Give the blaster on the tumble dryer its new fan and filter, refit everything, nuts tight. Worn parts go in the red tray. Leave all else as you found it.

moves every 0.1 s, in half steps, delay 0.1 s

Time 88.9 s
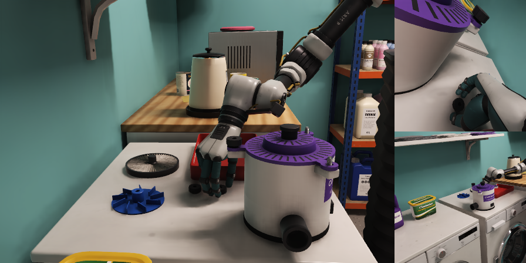C517 R510587426500600500436500423040t515519624i523573625m506575626r490540561l478540555e575530507

R504494498r500501503l500500502
Rr500500502
Rr500500502
Rl500500502
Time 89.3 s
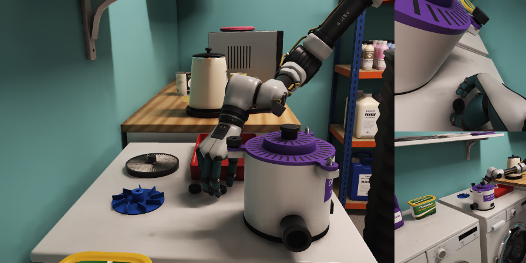C517 R510587425500600500436500423040t515519624i524574625m506575626r490540565l478540557e575530507

hold
hold
R502490498l501499501
R502484498
R502474500
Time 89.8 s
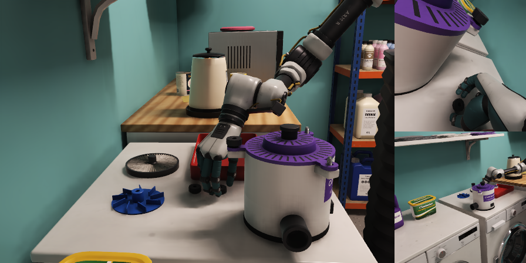C517 R510585425500600500436500423040t515519624i524574625m506575626r490540566l479539560e574530508

R502464500
R502436496
R503408492500502500500
R505392486500512500500
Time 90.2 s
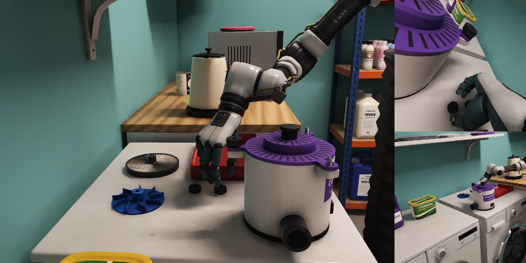C517 R510575425500600500436500424040t515519624i524574625m506575626r490540566l479539560e570525511

R506390480502522500500
R507404475500532500500
R507418473500538500500
R507436473500542500500
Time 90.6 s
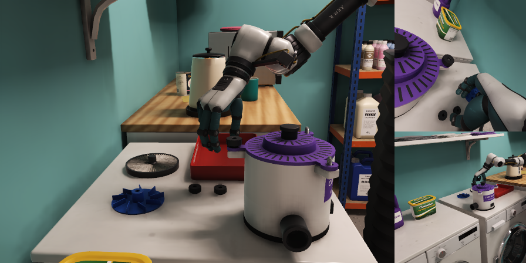C517 R511557421500600500422500437040t515519624i524574625m506575626r490540566l479539560e567523507

R507440471502542500500
R507442467502542500500
R508440459500540500500
R509432445500534500500
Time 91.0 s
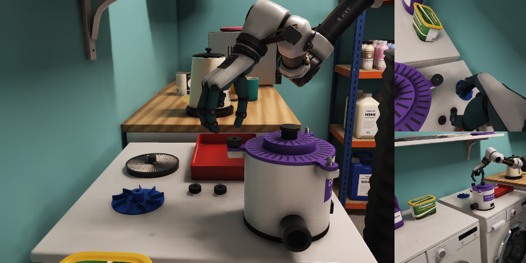C517 R512546415500600500408500461040t515519624i524574625m506575626r490540566l479539560e572529489

R513428431500526500500
R513434427502516500500
R512452435
R511480453
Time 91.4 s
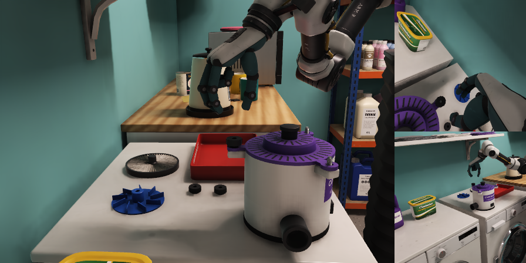C517 R513534401500600500404501473040t515519624i524574625m506575626r490540566l479539560e577526464

R507504473
R503520488
R502524498
R502516500
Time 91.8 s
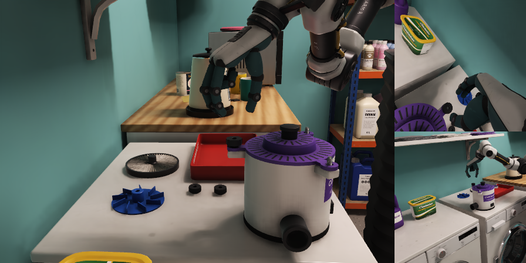C517 R514537397500600501404500473040t515519624i524574625m506575626r490540566l479539560e580526461

hold
R504498500
hold
hold
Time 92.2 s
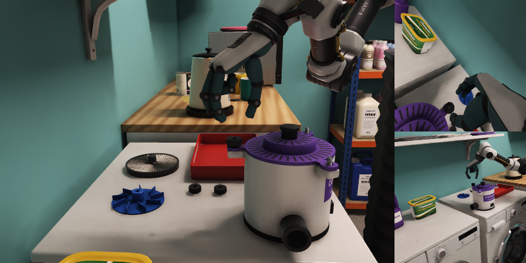C517 R514538397500600500404500473040t515519624i524574625m506575626r490540566l479539560e580527461

hold
hold
R502496504
hold
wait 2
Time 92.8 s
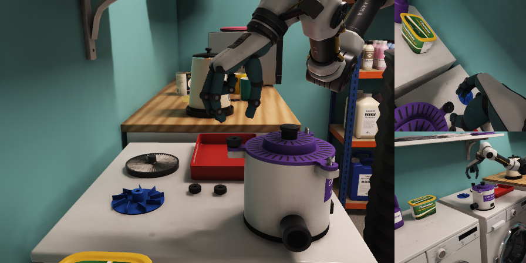C517 R514538398500600500404500473040t515519624i524574625m506575626r490540566l479539560e580527461

R504512500
R504528500
R504542502
R504540502
R504534502
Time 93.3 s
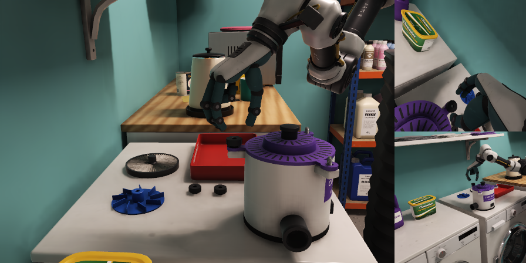C517 R514544398500600501404500473040t515519624i524574625m506575626r490540566l479539560e582529463

R504524500t500505500i500496500m500495500
R502512500
R502504500t500505500i500496500m500495500
Rt500504500i500496500m500495500
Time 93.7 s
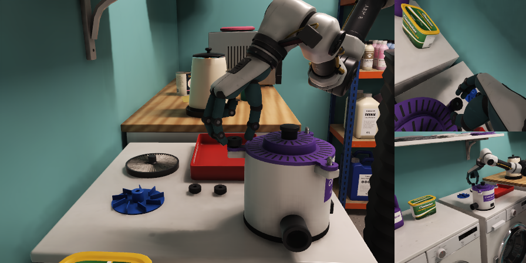C517 R514549398500600501404500473032t515523624i524570625m506570626r490540566l479539560e583530464

Rt500504500i500496500m500495500
Rt500504500i500496500m500494500
Rt500504500i500496500m500499499
Rt500499500i500496500m500500499
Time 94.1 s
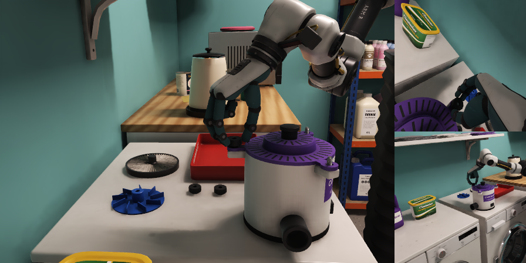C517 R514549398500600500404500473024t515527625i524565625m506566626r490540566l479539560e583530464

Ri500498500
Rt501510498i499497499m500493499r500500499l500500499
Rt502518495i499493498m500490497r500500497l500500497
Rt501516496l501500497
Rt501517494i499492497m500491496r500500497
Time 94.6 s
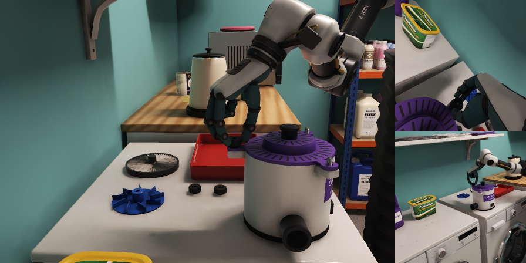C517 R514549398500600500404500473021t515529624i524564625m506565626r490540563l479539557e583530464

Rt501517495m499490496r500500497l501501498
R504496500500494500500l501500498
R504496502500482500500t501518495r500500497l500500498
R504496502498468500500t501519494i499492498m500490496l500500498
R504496502498458500500r500501497l500500498
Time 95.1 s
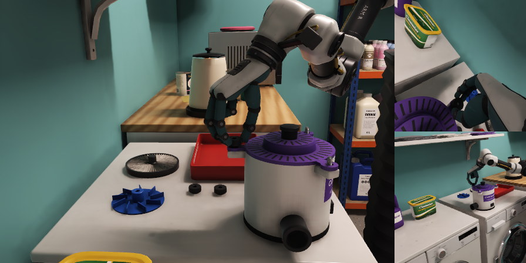C517 R514549398500600501406500466020t516529624i524564625m505565625r490540560l479539554e581531467

R504496500500448502500t500521493i499490497m500488495l500501498
R502496500500444500500t500522492i498489496r500501498
R502496500500428500500l500501499
R502496500500408500500t501523492m500487495r499501499l500501499
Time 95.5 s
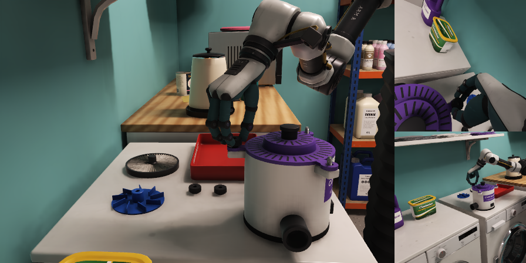C517 R514549398500600500423500437020t516530624i524563625m505565625r490541557l479540552e575529476

R502494500500392500500
R502496500498390500500i499490497r500501499l500501499
R502494500498392498500r500501499
R502494500498394500500t500524491
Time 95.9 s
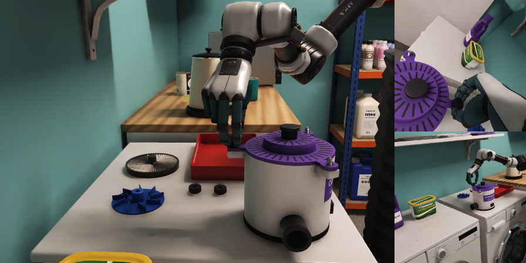C517 R514549398499600501481501402020t516529624i524563625m505564625r490542556l478542551e564520481

R502496498500398500500
R502496498498410500500
R504494498500428500500t500519494i498492498m500490496
R504494498500454500500t500508498i499497499m500496499
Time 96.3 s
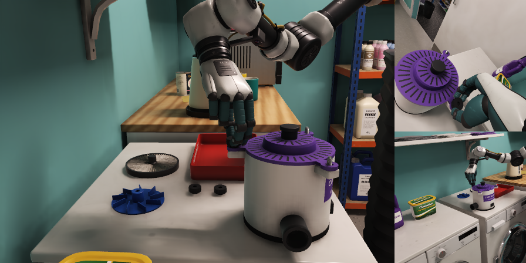C517 R514549398500600500542500409020t516529624i524563625m505564625r490543556l478542551e561510468

R504494498500482500500t500499500i500501500m500501500
R502496498500524500500t500498500i501503500m500503500
R502496500500560500500t499497500i500505500m500505500
R504498502500586500500t498494499i500509500m500508500r500498503l500499501
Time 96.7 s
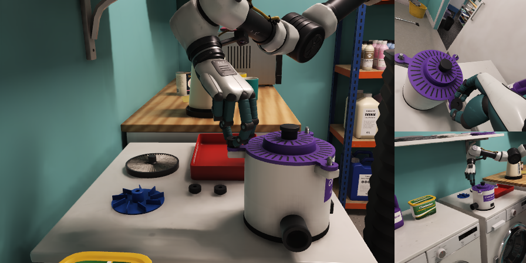C517 R514549398500600500546500411026t517525625i524565625m505566625r490543556l478542551e561512470

R506496503500598500500t498494499i500506500r500498506l501498505
R506496501500604500500t499496500r500498506l500498504
R504496500500608500500t500499500m501501500r500500503l501498504
R504498498498612500500r500500502l501499504
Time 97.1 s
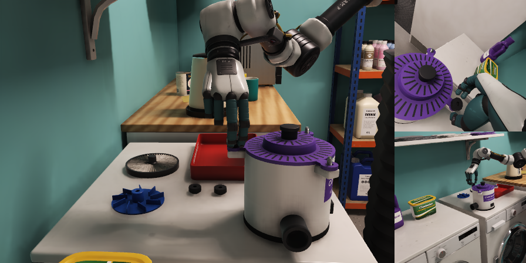C517 R514549398500600501483501401038t515520624i524572625m506573625r490540562l478540555e566522482

R504498498500616500500t500501500r500500502
R504498500500622500500r500500502l500500503
R502498500500626500500r500500502
R502498500502628500500r500500502
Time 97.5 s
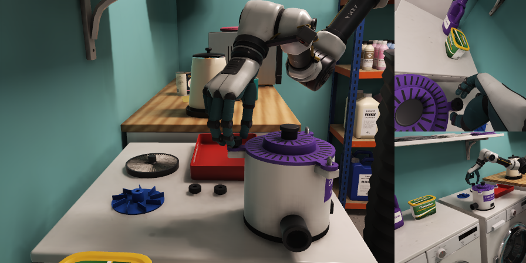C517 R514549398500600499419500441037t515520624i524572625m506573625r490540564l479539559e579530472

R502498498502628500500
R504498500502628500500t500504500i500496500m500495500
R504498500502626500500
R504496500504622498500m500495500
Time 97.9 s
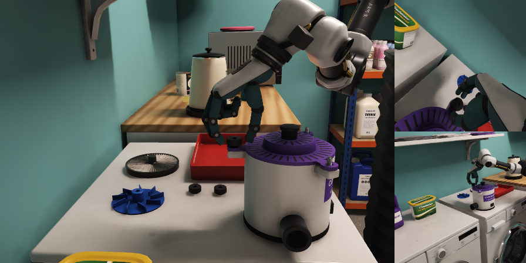C517 R514549398500600498402500520033t515522624i524570625m506570625r490540566l479539560e586525451

R504494500504608498500t500503500i500496500m500495500
R506494503502586500500t500503500m500495500
R506494503502550500500i500497501m500499500
R506496503500520500500t500503500i500496500m500500499
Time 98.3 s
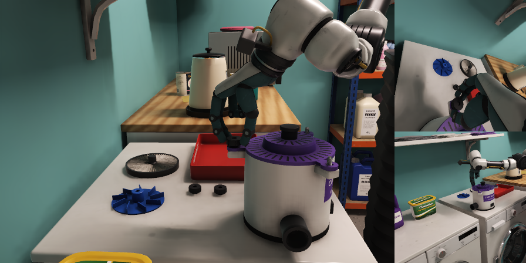C517 R514549398499600500435500576025t515526624i524566625m507566626r490540566l479539560e584511438

Rt500503500i500495500
R506496503t500503501i499500500
Rt500504499i499496499m500497499
Rt501514496i498491497m499492498r500500498l501501498
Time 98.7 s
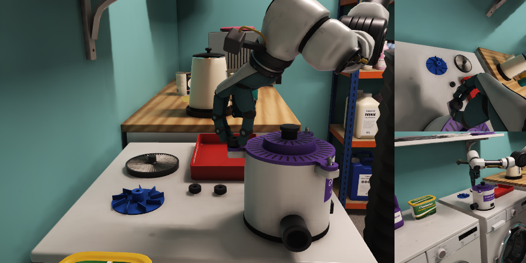C517 R514549398500600500438500579023t516528625i524566626m507567625r490540566l479539560e584510437

R504496502500478500500t501519493i498487496m499489496r500500497
R504496502500446500500t501516495i498488497m499491497r500500497l501500497
R504496502500412500500t501514496i498489497m500493498r500500497l500500497
R504496502500392500500t500512496i498490497m500494498r500500497
